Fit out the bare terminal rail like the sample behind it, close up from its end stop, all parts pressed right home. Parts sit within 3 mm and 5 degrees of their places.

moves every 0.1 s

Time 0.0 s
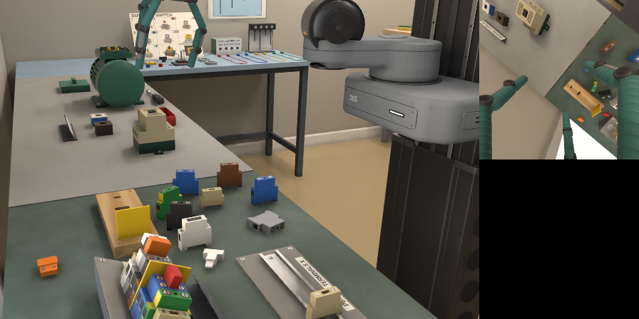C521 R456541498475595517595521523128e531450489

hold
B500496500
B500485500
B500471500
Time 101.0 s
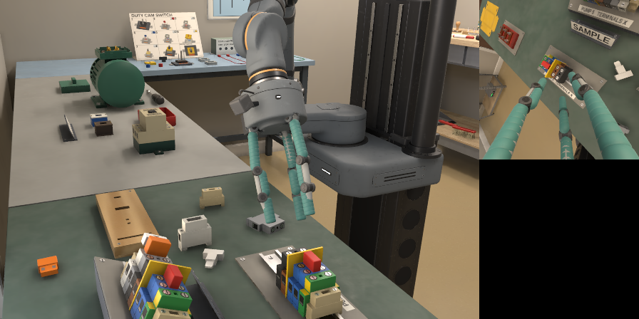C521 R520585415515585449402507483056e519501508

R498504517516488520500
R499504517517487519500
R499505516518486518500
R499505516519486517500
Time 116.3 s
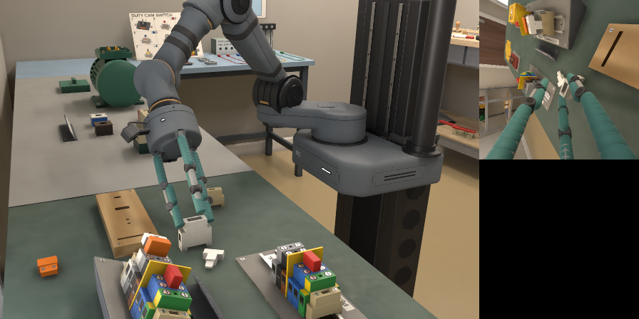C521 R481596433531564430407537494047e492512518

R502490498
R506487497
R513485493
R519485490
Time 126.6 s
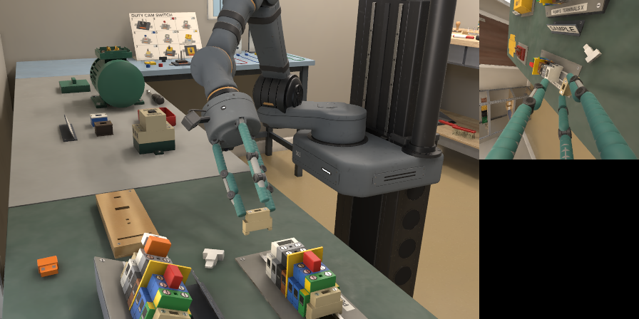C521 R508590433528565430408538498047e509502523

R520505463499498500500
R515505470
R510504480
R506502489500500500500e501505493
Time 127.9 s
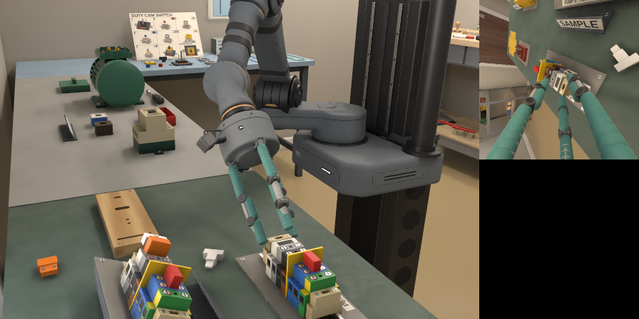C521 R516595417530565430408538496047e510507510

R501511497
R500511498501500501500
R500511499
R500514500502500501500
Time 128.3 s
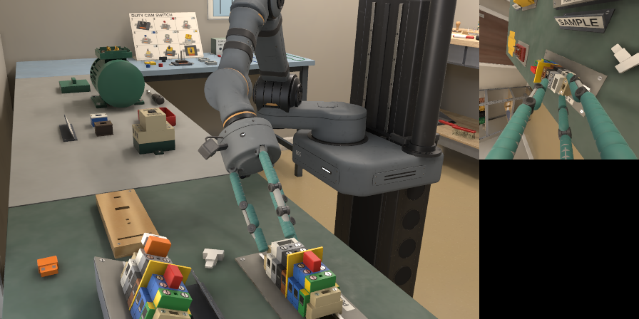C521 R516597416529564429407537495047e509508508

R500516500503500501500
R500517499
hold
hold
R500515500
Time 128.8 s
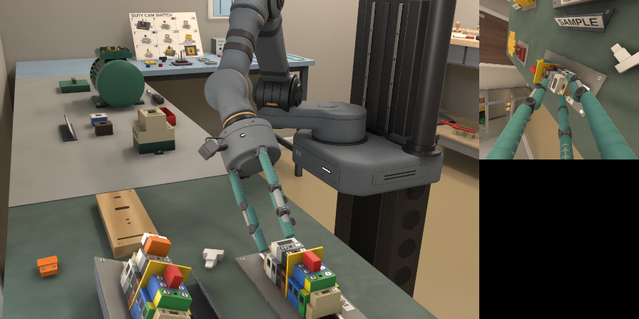C521 R516597416529564429407537495047e509509508

R500513500
R500509500502500501500
R500504500501500500500
R500502500
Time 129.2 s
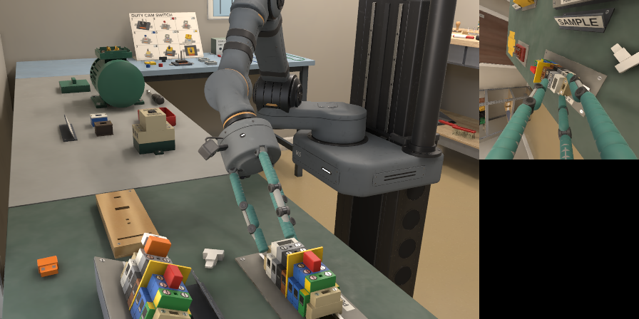C521 R516597416529564429407537495047e509509509

R500500500500500500510
R500500500500500500509
hold
hold
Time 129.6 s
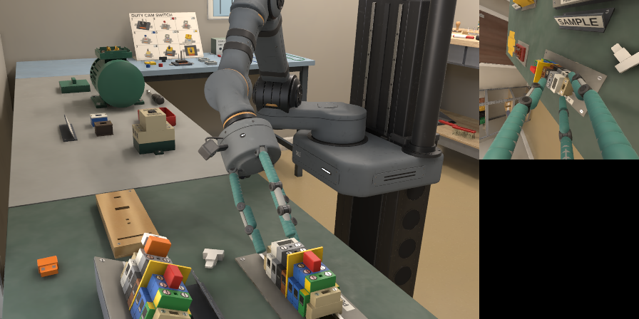C521 R516597416529565430407537495056e509508509

hold
hold
R499497501
R498493502
R497489504
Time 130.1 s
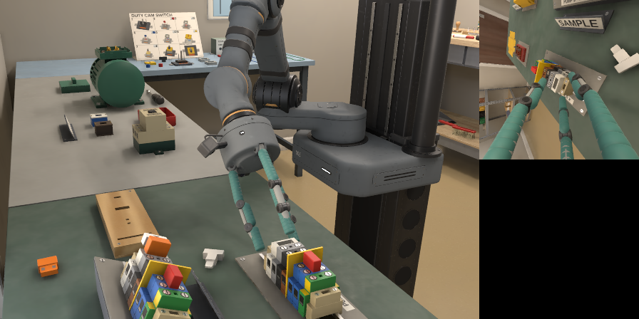C521 R516596417529565430407537496056e509508510

R494486506500500500490
R486484506
R477485505499501499500
R467491504
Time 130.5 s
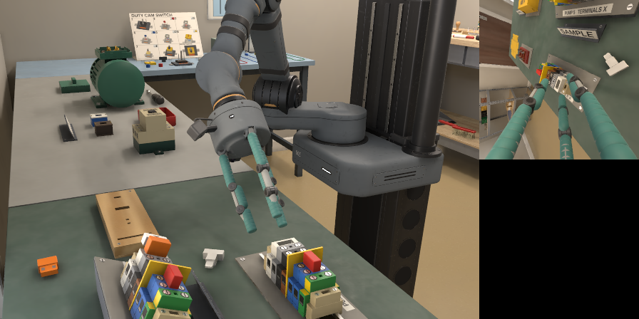C521 R510589419529564429407537496046e508505514

R459497503499502500500
R452501501499503500500
R448503500499503499500
R446505500499503499500
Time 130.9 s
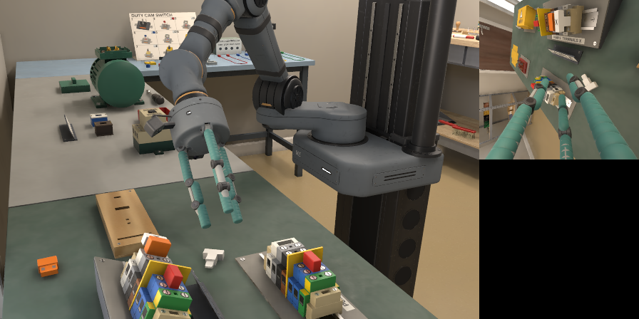C521 R490589420527563427408538498046e499508513

R446505499498503500500
R446505499498503500500
R446505500498503500500
R446505500498504500500
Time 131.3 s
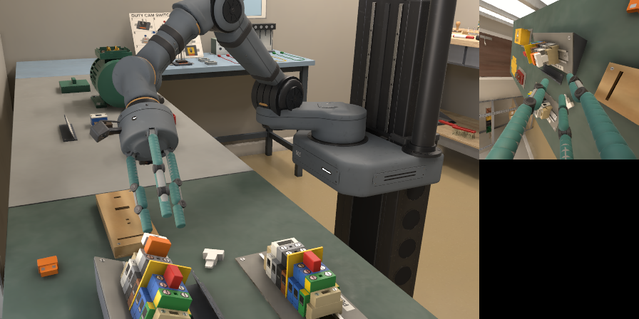C521 R467591420525561425408539501046e486516510

R447504500498504500500
R447504500499504500500
R447505499499503500500
R448505499498503500500
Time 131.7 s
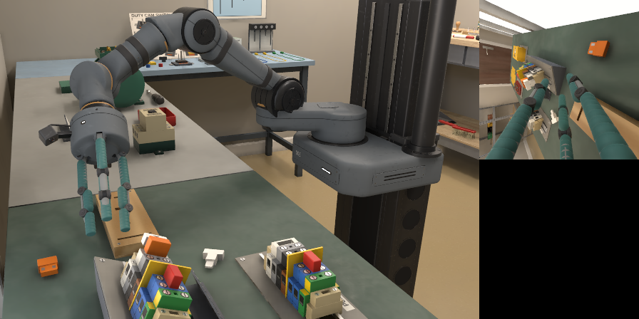C521 R444593420523560423408540504046e473528508

R450504499498504500500
R456503499
R465502499498503500500
R475501499
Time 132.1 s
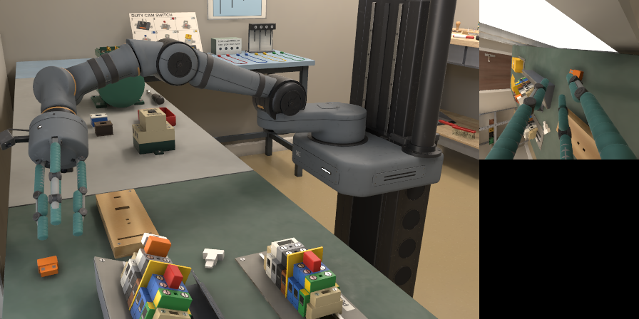C521 R426595420521558421409541507046e463544505

R484500499
R493500499
hold
hold
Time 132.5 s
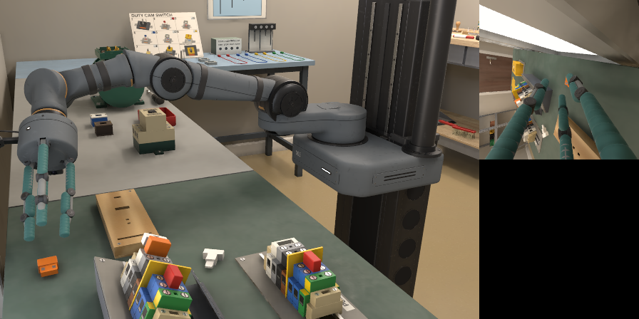C521 R422595420520558421409541507046e461549504

hold
R499500499
hold
hold
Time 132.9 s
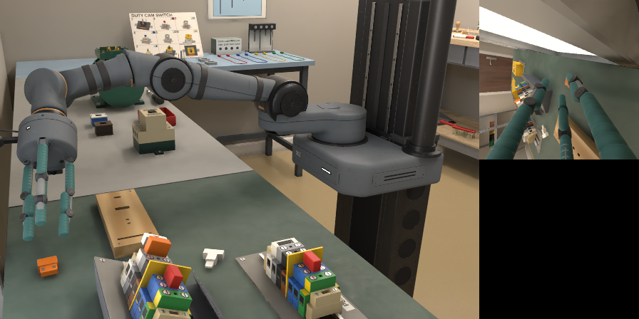C521 R422595420520558421409541507046e461550504

hold
R500502499
R501505498
R501509496
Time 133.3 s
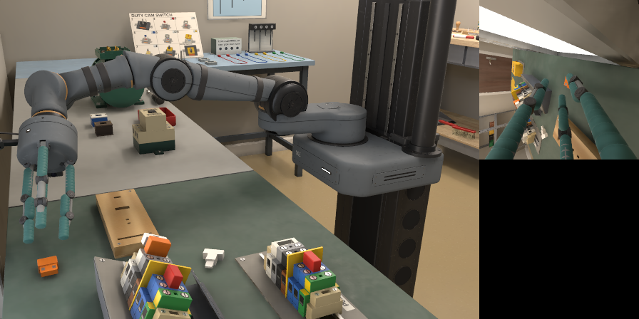C521 R422597420520558421409541507046e461550504

R501512495499501501500
R501514495
R502515495
R501513495
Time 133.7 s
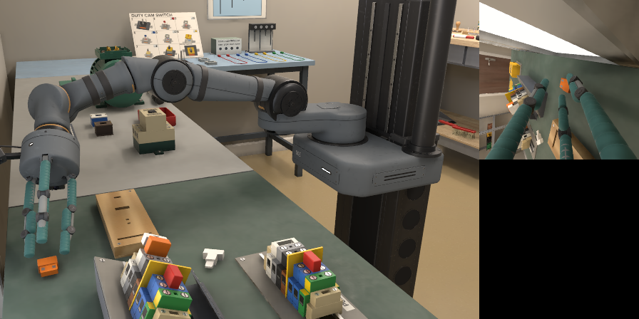C521 R422603417518557420409540508046e461551503

R502511495
R500506498
R500503499
hold
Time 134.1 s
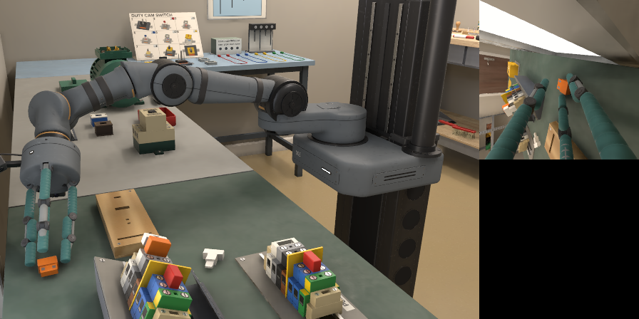C521 R423605416518557420409540508046e461552502

hold
R500500500500500500476
hold
hold
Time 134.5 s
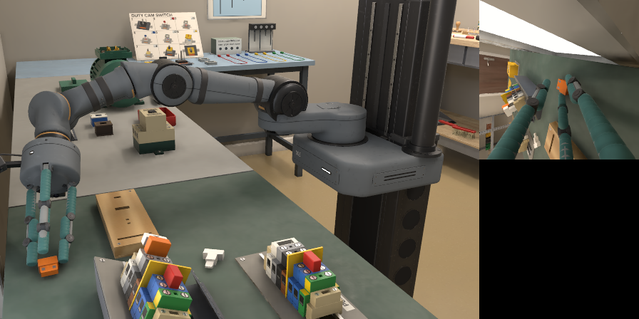C521 R423605416518557420409540508039e461552502

hold
hold
hold
hold
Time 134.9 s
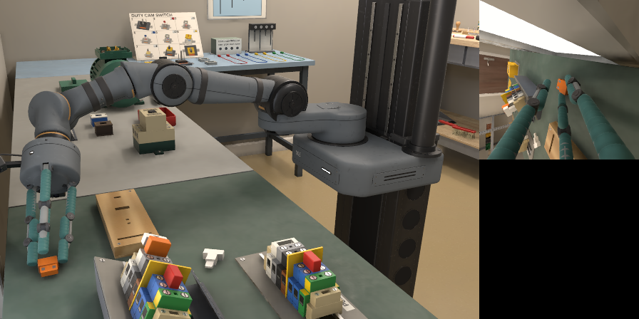C521 R423605416518557420409540508037e461552502

hold
R500497500
R501493500
R503488500500499502500e501495503
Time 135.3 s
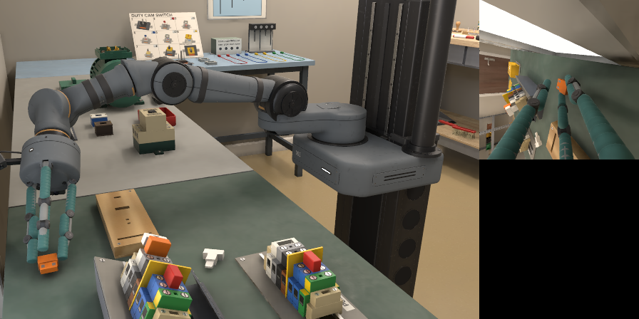C521 R423604416518557420409540508037e461551502

R506485500500497504500e503490503
R511483501499493507500
R516482500499490511500
R521484500499486515500
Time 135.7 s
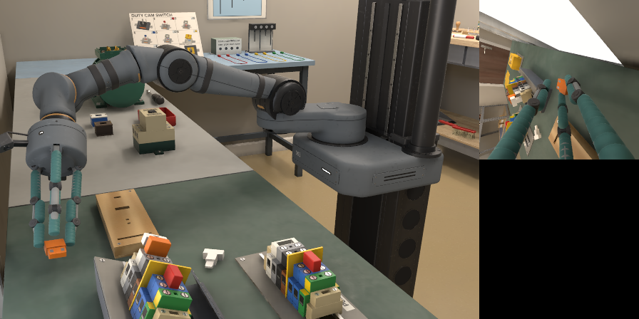C521 R428596416519559421404527497037e464545504

R525486501498484518500
R527489501498482519500
R528491501498481519500
R528493500498481519500
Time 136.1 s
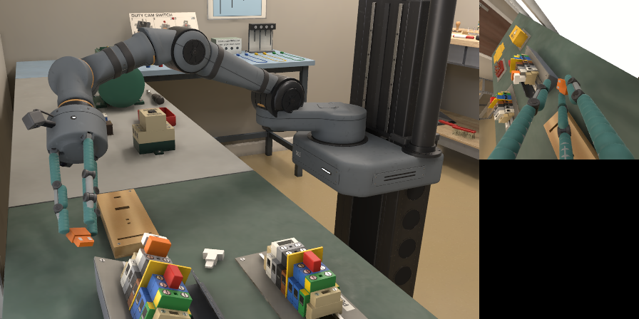C521 R440592416522562425405498470037e470536505

R528493500497481518500
R528493501497481518500
R528494501497481518500
R528495500497480518500
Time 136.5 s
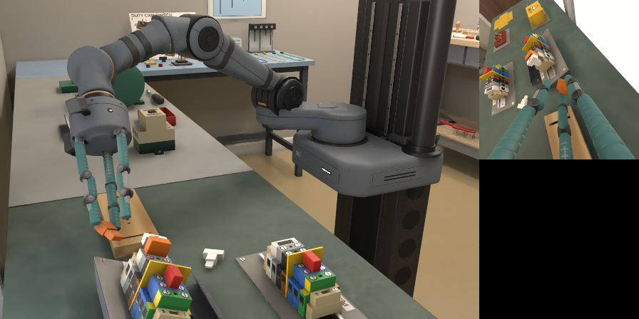C521 R450589417525565428418475449037e476529507

R527496500497480518500
R527496500497480517500
R528496501496480517500
R528497501496479517500e513497503
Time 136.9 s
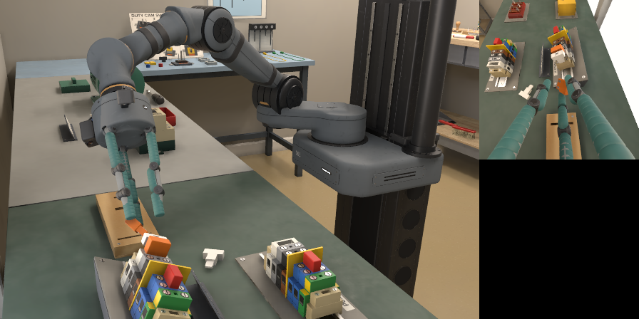C521 R464587417528569433450450429037e483525508

R528497500496479517500e513496501
R528497500496479516500e513494500
R528497500495479516500e513494501
R528497501495479516500
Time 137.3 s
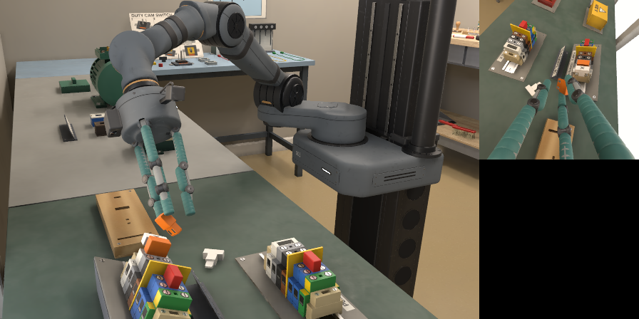C521 R476586417530572437488437423037e489523509

R527497501495479515500
R527498500495478515500
R528499500495478515500
R528499501495478515500
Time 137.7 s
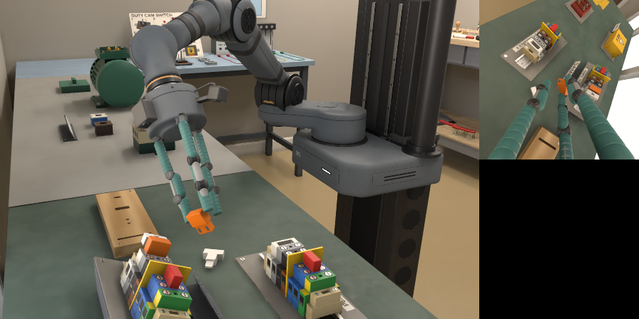C521 R488585417533574442528433431037e494520509

R528499501495478514500
R527500500495478513500
R528502500494478513500
R528502500494478513500
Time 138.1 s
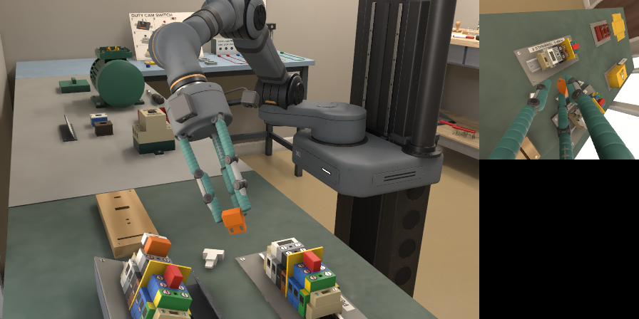C521 R499586417536577447561438451037e500519508

R528502500494478513500
R527503500494477513500
R526504500494478512500
R522504501495481510500
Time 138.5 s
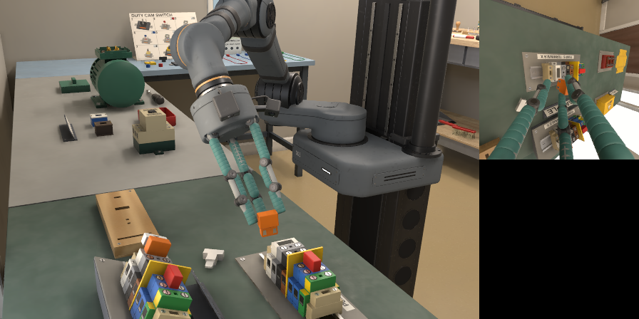C521 R511587417538579452583448481037e505518507

R518504501496485508500
R512503500497490505500
R508502500498494503500
R503501500499497501500
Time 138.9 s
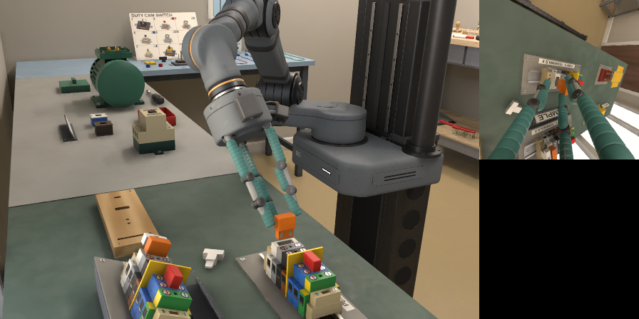C521 R516588417539580454589454494037e507518506

R501500500
hold
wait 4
R500501500500500501500
R500502500
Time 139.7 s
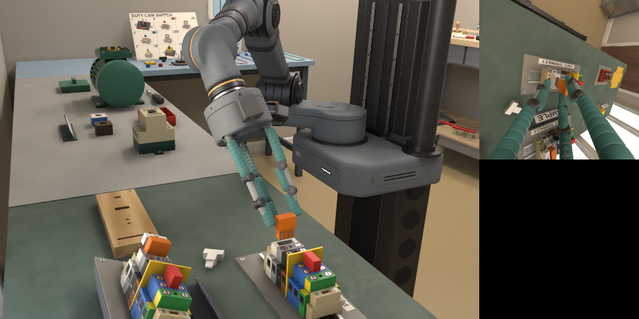C521 R516588417538580454589454495037e507518506

R501503500501499501500
R501505499
R501506499
R500506500
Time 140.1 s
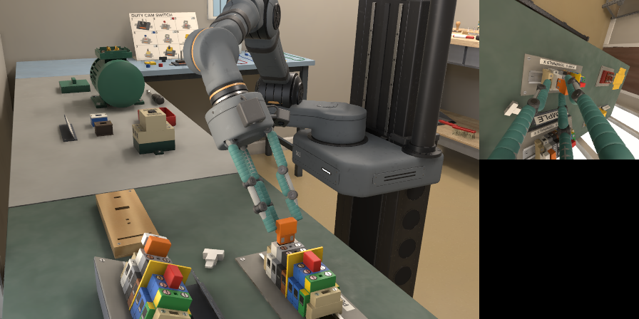C521 R516590417538581455589455495037e507518505

R500504500
R500503500
hold
hold
